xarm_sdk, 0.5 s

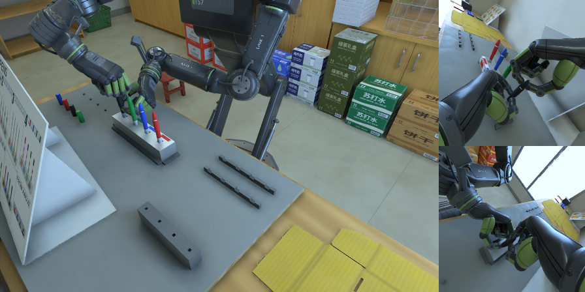R 497 -56 941, -5 0 -100, -37 93 2, 0, tips 17 35 106, 19 56 107, 7 44 68, -9 40 61, -20 39 54. L 499 -60 898, 86 -32 -39, -35 -94 0, 1, tips 17 -35 106, 19 -56 108, 6 -45 62, -10 -43 55, -22 -42 51. Base. Camera 917 565 1361, -62 -42 -66, -54 84 -3
right.set_servo_cartesian([496.8, -56.4, 941.3, 179.0, -2.5, -158.2])
right.set_gripper_position(1)
right.move_thumb(17.2, 34.6, 105.9)
right.move_index(18.8, 55.7, 107.4)
right.move_middle(6.7, 43.8, 68.4)
right.move_ring(-9.5, 39.8, 60.5)
right.move_little(-20.4, 39.0, 54.4)
left.set_servo_cartesian([498.8, -59.8, 897.8, -179.9, -67.2, -20.4])
left.set_gripper_position(6)
left.move_thumb(17.5, -34.7, 105.7)
left.move_index(18.5, -56.1, 108.1)
left.move_middle(6.5, -44.8, 62.4)
left.move_ring(-9.8, -43.3, 55.4)
left.move_little(-21.7, -41.7, 50.8)
base.move(0.0, 0.0, 0.0)

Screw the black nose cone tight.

right.set_servo_cartesian([497.2, -58.1, 941.0, 181.1, -2.7, -211.4])
right.set_gripper_position(2)
right.move_thumb(19.2, 44.8, 101.8)
right.move_index(20.7, 47.7, 103.3)
right.move_middle(6.8, 44.9, 63.5)
right.move_ring(-10.4, 41.0, 56.4)
right.move_little(-20.8, 40.2, 51.8)
left.set_servo_cartesian([499.0, -59.7, 897.3, -179.8, -67.3, -20.5])
left.set_gripper_position(0)
left.move_thumb(18.5, -38.8, 104.6)
left.move_index(19.7, -50.1, 104.9)
left.move_middle(6.5, -44.7, 62.3)
left.move_ring(-10.0, -42.8, 55.8)
left.move_little(-21.1, -40.9, 51.0)
base.move(0.0, -0.1, 0.0)
